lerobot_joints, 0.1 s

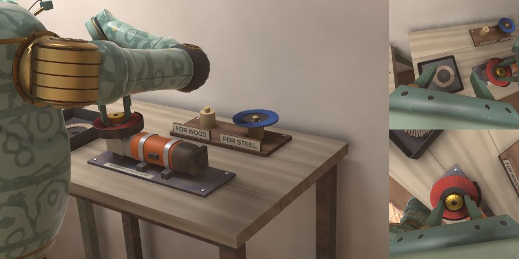R joints 83 6 -79 90 -149 123 157, 445 35 120, 0 0 -100, 88 -47 0, 48. L joints 77 70 -64 130 -134 78 10, 487 238 209, 54 -29 -79, -48 -88 0, 80. Torso joints 308. Base. Camera -576 -980 645, 74 56 -38, 58 -81 -7
{"right_j1.pos": 82.8, "right_j2.pos": 5.7, "right_j3.pos": -78.7, "right_j4.pos": 90.3, "right_j5.pos": -148.5, "right_j6.pos": 123.3, "right_j7.pos": 157.1, "right_grip.pos": 44, "left_j1.pos": 76.8, "left_j2.pos": 69.8, "left_j3.pos": -64.1, "left_j4.pos": 129.8, "left_j5.pos": -133.6, "left_j6.pos": 78.2, "left_j7.pos": 10.3, "left_grip.pos": 73, "t1.pos": 308.0, "forward.pos": 0.0, "left.pos": 0.0, "turn_left.pos": 0.0}

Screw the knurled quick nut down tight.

{"right_j1.pos": 83.3, "right_j2.pos": 5.8, "right_j3.pos": -79.2, "right_j4.pos": 90.3, "right_j5.pos": -147.6, "right_j6.pos": 122.6, "right_j7.pos": 154.0, "right_grip.pos": 44, "left_j1.pos": 76.8, "left_j2.pos": 69.8, "left_j3.pos": -64.1, "left_j4.pos": 129.8, "left_j5.pos": -133.6, "left_j6.pos": 78.2, "left_j7.pos": 10.3, "left_grip.pos": 73, "t1.pos": 308.0, "forward.pos": -0.1, "left.pos": 0.2, "turn_left.pos": 0.0}
